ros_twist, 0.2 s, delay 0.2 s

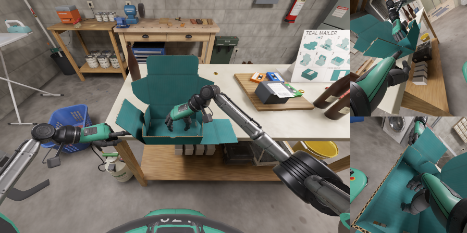R 451 -15 917, 0 1 -100, 4 100 1, 49, tips 15 15 124, 21 78 126, 4 79 125, -13 80 121, -28 82 109. L 376 252 903, 12 -25 -96, -42 87 -28, 0, tips 32 -83 88, 27 -145 95, 6 -40 64, -10 -38 59, -21 -37 54. Base. Head 0 45. Camera 100 0 1384, 67 0 -74, 0 -100 0

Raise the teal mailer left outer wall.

right_twist: {linear: {x: 0.000, y: 0.000, z: 0.000}, angular: {x: 0.00, y: 0.00, z: 0.00}}
right_gripper: {position: 0.049}
right_thumb: {thumb_x: 0.003, thumb_y: -0.003, thumb_z: 0.008}
right_index: {index_x: 0.005, index_y: 0.003, index_z: -0.001}
right_middle: {middle_x: 0.000, middle_y: 0.000, middle_z: 0.000}
right_ring: {ring_x: 0.000, ring_y: 0.000, ring_z: 0.000}
right_little: {little_x: 0.000, little_y: 0.000, little_z: 0.000}
left_twist: {linear: {x: 0.098, y: -0.035, z: 0.048}, angular: {x: 0.00, y: -0.02, z: -0.64}}
left_gripper: {position: 0.000}
left_thumb: {thumb_x: 0.000, thumb_y: 0.000, thumb_z: 0.000}
left_index: {index_x: -0.005, index_y: 0.017, index_z: 0.026}
left_middle: {middle_x: 0.000, middle_y: 0.000, middle_z: 0.000}
left_ring: {ring_x: 0.000, ring_y: 0.000, ring_z: 0.000}
left_little: {little_x: 0.000, little_y: 0.000, little_z: 0.000}
cmd_vel: {linear: {x: 0.000, y: 0.000}, angular: {z: 0.00}}
head: {pan: 0.00, tilt: 0.00}
